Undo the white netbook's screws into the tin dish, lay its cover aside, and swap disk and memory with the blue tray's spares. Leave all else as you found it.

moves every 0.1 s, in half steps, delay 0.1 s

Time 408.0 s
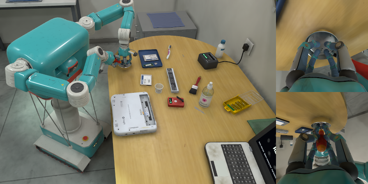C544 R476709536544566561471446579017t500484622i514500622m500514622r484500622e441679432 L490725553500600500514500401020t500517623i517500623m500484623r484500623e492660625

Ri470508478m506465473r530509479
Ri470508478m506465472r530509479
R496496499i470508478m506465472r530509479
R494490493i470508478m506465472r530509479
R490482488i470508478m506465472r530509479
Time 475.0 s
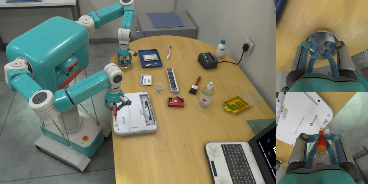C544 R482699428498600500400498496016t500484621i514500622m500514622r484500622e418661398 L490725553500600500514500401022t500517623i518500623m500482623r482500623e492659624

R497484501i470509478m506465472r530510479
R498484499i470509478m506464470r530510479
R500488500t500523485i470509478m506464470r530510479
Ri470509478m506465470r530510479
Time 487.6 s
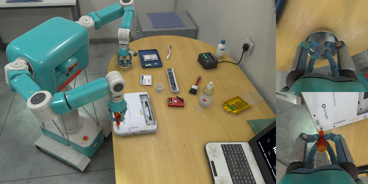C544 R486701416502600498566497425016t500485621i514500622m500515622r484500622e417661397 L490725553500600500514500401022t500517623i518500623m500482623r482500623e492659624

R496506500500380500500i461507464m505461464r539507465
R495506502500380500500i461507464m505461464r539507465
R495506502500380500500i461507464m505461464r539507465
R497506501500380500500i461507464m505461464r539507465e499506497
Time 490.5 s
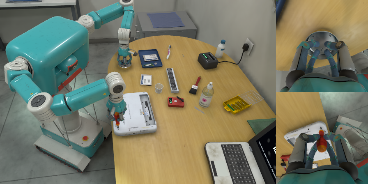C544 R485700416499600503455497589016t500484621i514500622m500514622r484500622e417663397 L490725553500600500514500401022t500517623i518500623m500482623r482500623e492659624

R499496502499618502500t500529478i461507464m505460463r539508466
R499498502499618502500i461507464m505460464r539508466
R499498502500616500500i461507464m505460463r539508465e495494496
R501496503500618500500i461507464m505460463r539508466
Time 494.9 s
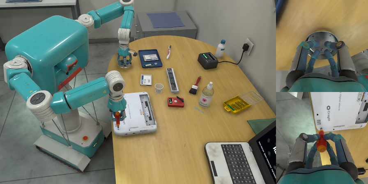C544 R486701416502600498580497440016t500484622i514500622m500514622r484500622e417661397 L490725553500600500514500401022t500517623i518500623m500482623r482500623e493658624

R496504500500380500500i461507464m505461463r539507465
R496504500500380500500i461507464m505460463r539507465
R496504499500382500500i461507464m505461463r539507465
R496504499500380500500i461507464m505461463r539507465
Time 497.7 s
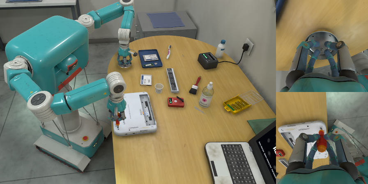C544 R485700415498600502436497577017t500484622i514500622m500515622r484500622e417662397 L490725553500600500514500401022t500517623i518500623m500482623r482500623e493658624

R497496501500618500500i461507464m505459459r540507465e495496496
R499498502499618502500i461507464m505461464r539507465
R499496502499618502500i461507464m505461465r539507465
R499496504500618500500i461507464m505460463r539507466
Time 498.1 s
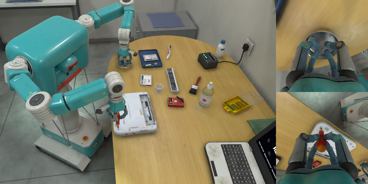C544 R485700416501600502518498598016t500484621i514500622m500514622r484500622e416662397 L490725553500600500514500401022t500517623i518500623m500482623r482500623e492658624

R499496502500618500500i461507464m505460461r539507465e494492498
R502496501500618500500i461507464m505460462r539507465
R502496501500618500500i461507464m505460463r539507465
R501500503502618501500i461507464m505460463r539507465
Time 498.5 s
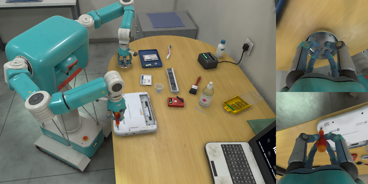C544 R486699416502600501587498550016t500484621i514500622m500514622r484500622e416660396 L490725553500600500514500401022t500517623i518500623m500482623r482500623e492658624

R500498500502618501500i461507464m505460462r539507465
R500496500499618502500i461507464m505460462r539508465e505496504
R500496500499618502500t500530477i461507464m505460462r539508465
R500496500500618500500i461507464m505460463r539508465
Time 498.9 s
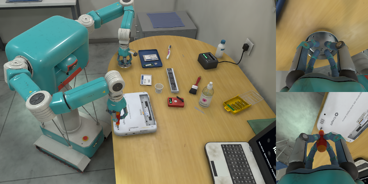C544 R486700416502600499594498465016t500484621i514500622m500514622r484500622e417661397 L490725553500600500514500401022t500517623i518500623m500482623r482500623e492658624

R499496497500618500500i461507464m505460463r539508465e499490502
R499496497500618500500i461507464m505460462r539508465
R500496500500618500500i461507464m505460462r539508465
R498500499500618500500i461507464m505460462r539508465
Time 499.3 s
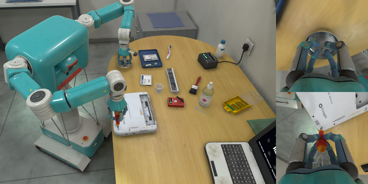C544 R486699416501600498534498406016t500484621i514500622m500514622r484500622e417659398 L490725553500600500514500401022t500517623i518500623m500482623r482500623e493658624

R499498497500616500500i461507464m505460463r539508465
R496496499500614500500i461507464m505460463r539508465
R497496501500580500500i461507464m505460462r539508465e502496501
R497496501500534500500i461507464m505460462r539508465
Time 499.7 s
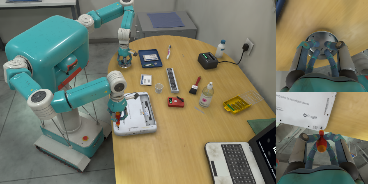C544 R486700415499600498451498413016t500484621i514500622m500514622r484500622e418660398 L490725553500600500514500401022t500517623i518500623m500482623r482500623e493658624

Rt500527481i465508471m506463469r536509472
R498494499500500500500t500523485i470509478m507469477r530510479
Ri470509478m506467474r530510479
Ri470509478m506464470r530510479
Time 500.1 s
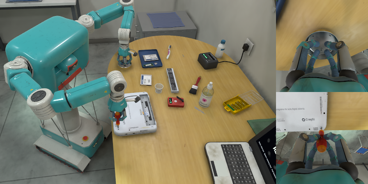C544 R486700415499600499438498422017t500484622i514500622m500515622r484500622e418659398 L490725553500600500514500401022t500517623i518500623m500482623r482500623e492658624

Ri470509478m506464470r530510479
R498500499i470509478m506465471r530510479
Ri470509478m506465471r530510479
R498502499i470509478m506465471r530510479
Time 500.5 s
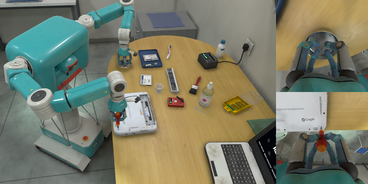C544 R486700415498600499438498421017t500484622i514500622m500514622r484500622e418659398 L490725553500600500514500401022t500517623i518500623m500482623r482500623e492658624

R497502501i470509478m506465471r530510479
R497504501500498500500i470509478m506465471r530510479
R499504502500462500500i470509478m506465471r530510479
R499504502500414500500t500526482i467508473m505462466r534509474
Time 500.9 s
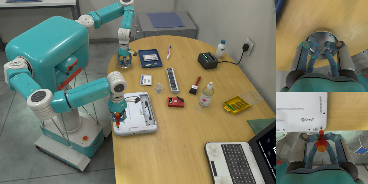C544 R486701415499600498441498419017t500484622i514500622m500514622r484500622e417659398 L490725553500600500514500401022t500517623i518500623m500482623r482500623e492658624

R499504502500388500500t500528479i464507469m505460461r537508470
R499504504500380500500t500530476i461506464m504458457r540507465e499504497
R499504504500380500500i461507464m505460461r540507465
R497504501500382500500i461507464m505461465r539507465
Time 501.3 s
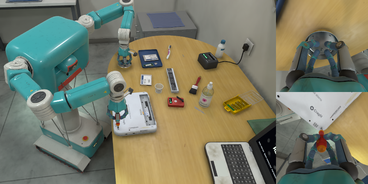C544 R486701415500600498517498402016t500484621i514500622m500514622r484500622e417660398 L490725553500600500514500401022t500517623i518500623m500482623r482500623e492659624

R497504501500382500500i461507464m505462465r539507465e497504497
R497502503500380500500i461507464m505461463r539507465
R497502503500380500500i461507464m505460462r539507465
R496502500500380500500i461507464m505460463r539507465e495506496
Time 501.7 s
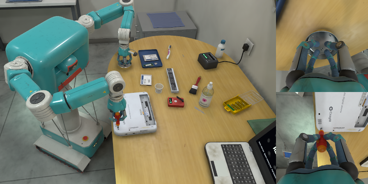C544 R486701416502600499586498450016t500485621i514500622m500514622r484500622e417661397 L490725553500600500514500401022t500517623i518500623m500482623r482500623e492659624

R496502500500382500500i461507464m505461464r539507465
R496504500500380500500i461507464m505461464r539507465
R497502501500380500500i461507464m505461463r539507465e496500499
R498502499500380500500i461507464m505461463r539508465
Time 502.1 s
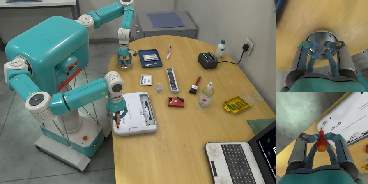C544 R486701416502600501594498534016t500485621i514500622m500515622r484500622e416662396 L490725553500600500514500401022t500517623i518500623m500482623r482500623e492658624

R496502499500380500500i461507464m505460463r539508465
R496502500500382500500i461507464m505461464r539508465
R498502499501382498500t500530477i461507464m505461464r539508465
R498502499501382498500i461507464m505461463r539508465
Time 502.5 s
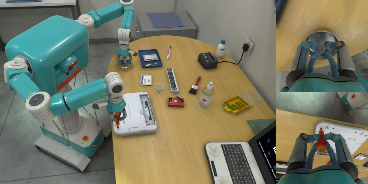C544 R485701416501600502534498594016t500485621i514500622m500515622r484500622e416662396 L490725553500600500514500401022t500517623i518500623m500482623r482500623e493658624

R498502499498382499500i461507464m505460463r539508465
R498502499498382499500i461507464m505460463r539508465e504500501
R498502499500382500500i461507464m505461464r539508465
R499500497500380500500i461507464m505461464r539508465
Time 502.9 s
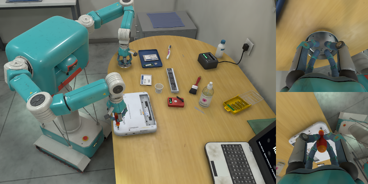C544 R485701416500600502450498587016t500485621i514500622m500514622r484500622e417663397 L490725553500600500514500401022t500517623i518500623m500482623r482500623e492658624

R501502498500382500500i461507464m505460463r539508465e504498506
R500502500500384500500i461507464m505460463r539508465
R499502502500420500500i461507464m505460463r539508465
R497502501500468500500i461507464m505461463r539508465
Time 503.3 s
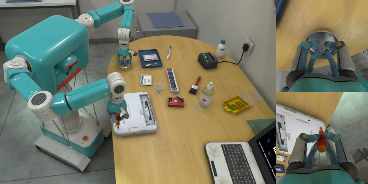C544 R485701415498600501402498521016t500485621i514500622m500514622r484500622e418662398 L490725553500600500514500401022t500517623i518500623m500482623r482500623e492657624

Ri461507464m505461463r539508465
Ri461507464m505461463r539508465
Ri461507464m505460463r539508465
Ri461507464m505461463r539508465
Ri461507464m505460463r539508465
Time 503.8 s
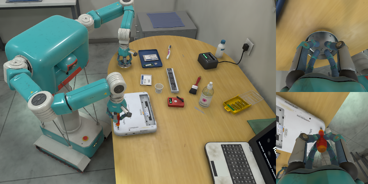C544 R485701415498600500401498514016t500485621i514500622m500515622r484500622e418662398 L490725553500600500514500401022t500517623i518500623m500482623r482500623e493658624

Ri461507464m505461463r539508465
R497496501t500529477i461507464m505461463r539508465
R497492501500504500500i461507464m505460463r539508465
R497492501500540500500i461507464m505460462r539508465
R497492501500584500500t500526482i465508471m506463469r536509472
R497494501502610501500t500523485i470509478m507469477r530510479e497496497
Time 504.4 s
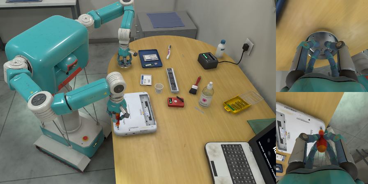C544 R485700415498600501406498534016t500484621i514500622m500514622r484500622e417662398 L490725553500600500514500401022t500517623i518500623m500482623r482500623e493658624

R497496501501618503500t500525483i467508474m506464470r534509475
R499496504499618502500t500528479i464507468m505459460r537508470
R499494504500618500500t500530476i461507464m504457455r540507465
R499496502500620500500i461507464m505459459r540507465e495496496
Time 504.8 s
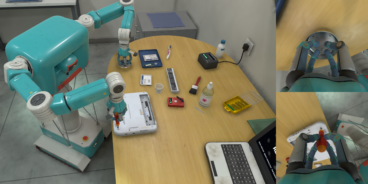C544 R485700416499600502464498593016t500484622i514500622m500514622r484500622e417662397 L490725553500600500514500401022t500517623i518500623m500482623r482500623e492658624

R499496502499618502500i461507464m505461464r539507465
R499496502499618502500i461507464m505462465r539507465
R499496502500616500500i461507464m505460463r539507465
R499498502500618500500i461507464m505460461r539507465
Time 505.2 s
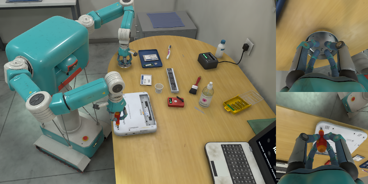C544 R485700416501600502549498587016t500485621i514500622m500515622r484500622e416661396 L490725553500600500514500401022t500517623i518500623m500482623r482500623e492658624

R501498503500618500500t500530477i461507464m505460462r539507465e500494500
R501496503500618500500i461507464m505460463r539507465
R500494500500618500500i461507464m505460463r539507465
R500496500501618503500i461507464m505460462r539507465
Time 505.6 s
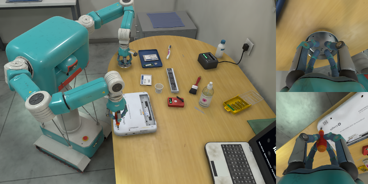C544 R486700416503600500598497519016t500484621i514500622m500514622r484500622e416661396 L490725553500600500514500401022t500517623i518500623m500482623r482500623e492659624

R500498500501618503500i461507464m505460462r539508465e502490505
R500498500500618500500i461507464m505460462r539508465
R498496499498618499500i461507464m505460463r539508465
R499502497499618502500i461507464m505460463r539508465
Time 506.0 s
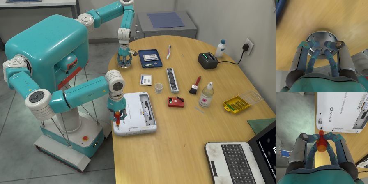C544 R486700416502600498578498437016t500484621i514500622m500514622r484500622e416659397 L490725553500600500514500401022t500517623i518500623m500482623r482500623e493657624

R501496498500618500500i461507464m505460463r539508465
R498496499500618500500i461507464m505460462r539508465e502494501
R498496499500618500500i461507464m505460462r539508465
R499496497500618500500i461507464m505460462r539508465
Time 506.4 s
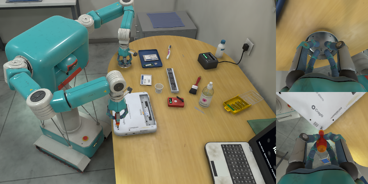C544 R486700415500600498501498400016t500484621i514500622m500514622r484500622e417659398 L489725553500600500514500401022t500517623i518500623m500482623r482500623e493658624

R498492499500614500500i461507464m505460463r539508465
R496496500500578500500i461507464m505460463r539508465
R500498500500532500500i461507464m505460462r539508465
Rt500527481i465508471m506463469r536509472
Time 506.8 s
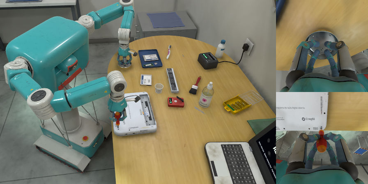C544 R486700415498600498439498421016t500484621i514500622m500514622r484500622e418659398 L490725553500600500514500401022t500517623i518500623m500482623r482500623e492659624

Rt500523485i470509478m507469477r530510479
R497496501500500500500i470509478m506467474r530510479
Ri470509478m506464470r530510479
Ri470509478m506464470r530510479
R497500501i470509478m506464470r530510479
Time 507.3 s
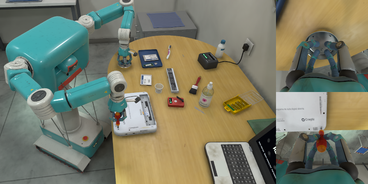C544 R486700415498600499438498422017t500484622i514500622m500514622r484500622e418659398 L490725553500600500514500401022t500517623i518500623m500482623r482500623e492659624

R497502501i470509478m506465470r530510479
R500504500i470509478m506465470r530510479
R499504502500482500500i470509478m506465470r530510479
R499504502500438500500t500524484i468508476m506463468r532509477
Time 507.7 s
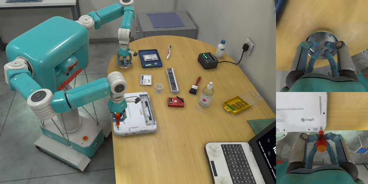C544 R486701415498600499439498421017t500484622i514500622m500514622r484500622e418659398 L490725553500600500514500401022t500517623i518500623m500482623r482500623e492659624

R499504502500400500500t500527481i465508471m505461463r535508472e496500499
R499504502500384500500t500529477i462507466m505459459r538508467
R499504504501380498500t500530476i461506464m504459459r540507465
R499504504501380498500i461507464m505460462r539507465
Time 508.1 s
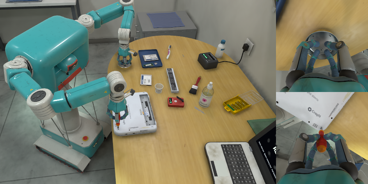C544 R486701415500600498506498400016t500484622i514500622m500514622r484500622e417659398 L490725553500600500514500401022t500517623i518500623m500482623r482500623e492658624

R497502501498382499500i461507464m505462465r539507465
R497502501498380499500i461507464m505461465r539507465e495502496
R497502501500380500500i461507464m505460463r539507465
R495500502500382500500i461507464m505460463r539507465
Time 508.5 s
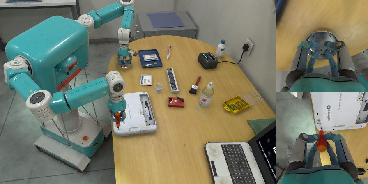C544 R486701416502600498581497441016t500485621i514500622m500514622r484500622e417660397 L490725553500600500514500401022t500517623i518500623m500482623r482500623e492658624

R495502502500382500500i461507464m505461463r539507465
R496502500500382500500i461507464m505461464r539507465
R497500501500382500500i461507464m505461464r539507465e496498499
R497500501500380500500i461507465m505461464r539507466
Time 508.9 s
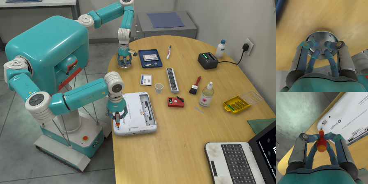C544 R486701416503600501597497524016t500485621i514500622m500514622r484500622e416662396 L490725553500600500514500401022t500517623i518500623m500482623r482500623e492658624

R496500500498382499500i461507464m505461463r539508465
R496502500500382500500t500527480i464508469m506463468r537508470
R496500499500382500500t500530477i461507464m505461463r539508465
R498500499500382500500i461507464m505460461r539508465
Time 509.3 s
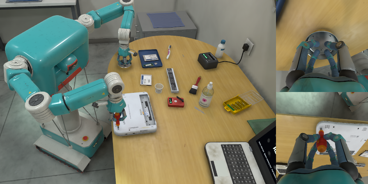C544 R485701416501600502545497589016t500484621i514500622m500515622r484500622e416662396 L490725553500600500514500401022t500517623i518500623m500482623r482500623e493658624

R498502499498380499500i461507464m505460462r539508465
R498500499498382499500i461507464m505461464r539508465e503498503
R498500499500380500500i461507464m505461464r539508465
R498500499500380500500i461507464m505461463r539508465
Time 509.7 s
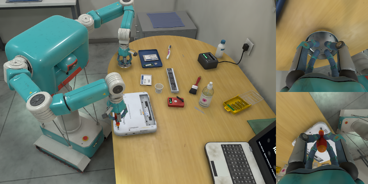C544 R485701415500600502460498592016t500485621i514500622m500514622r484500622e417662397 L490725553500600500514500401022t500517623i518500623m500482623r482500623e493658624

R498502499500382500500t500527480i464508469m506463468r537509470
R500502500500382500500t500530477i461507464m505460463r539508465
R500502500500398500500i461507464m505460461r539508465
R499502502500444500500i461507464m505460462r539508465
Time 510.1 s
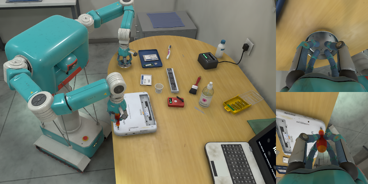C544 R485701415498600501405498530016t500485621i514500622m500514622r484500622e418663398 L490725553500600500514500401022t500517623i518500623m500482623r482500623e493658624

R497502501500482500500i461507464m505461464r539508465
Ri461507464m505461464r539508465
Ri461507464m505461463r539508465
R498500499i461507464m505460463r539508465
R497494501i461507464m505460463r539508465
R497492501500518500500i461507464m505461463r539508465
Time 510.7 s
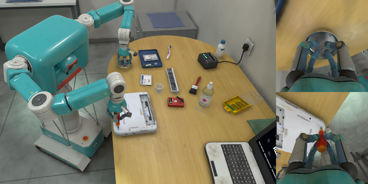C544 R485701415498600500401498514016t500485621i514500622m500514622r484500622e418663398 L490725553500600500514500401022t500517623i518500623m500482623r482500623e493658624

R497490501500562500500t500529478i462507466m505461464r538508467
R497492501500600500500t500524484i468509475m506467474r533510476
R497496501501616503500i468508476m506467474r532509477
R497496503501618503500t500527481i465508471m505462465r535508472e497498497
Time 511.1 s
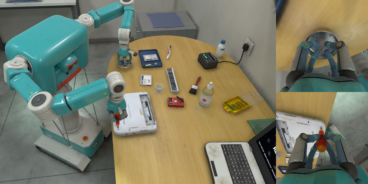C544 R485700415498600501415498553017t500484621i514500622m500515622r484500622e417663398 L490725553500600500514500401022t500517623i518500623m500482623r482500623e493658624

R499496504500618500500t500529478i462507466m504458457r538508467
R499496502498618499500t500530476i461507464m504458457r539507465
R499496502500618500500i461507464m505460462r539507465
R499496502502618501500i461507464m505462465r539507465
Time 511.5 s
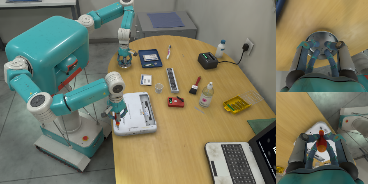C544 R485700416500600502486498599016t500484622i514500622m500514622r484500622e417663397 L490725553500600500514500401022t500517623i518500623m500482623r482500623e492658624

R499496502501618503500i461507464m505461464r539507465e498494499
R499496502499616502500i461507464m505460462r539507465
R501496503500618500500t500530477i461507465m505460462r539507466
R499498502500618500500i461507465m505460463r539507466
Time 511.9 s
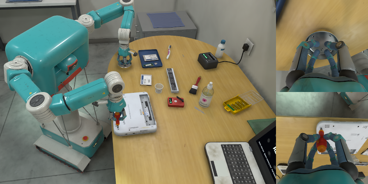C544 R485700416502600502566498575016t500484621i514500622m500514622r484500622e416662396 L490725553500600500514500401022t500517623i518500623m500482623r482500623e492658624

R500498500499620502500i461507464m505461463r539507465
R500496500499618502500i461507464m505460463r539507465
R502496501500618500500i461507464m505460462r539508465e501494503
R500496500500618500500i461507464m505460462r539508465
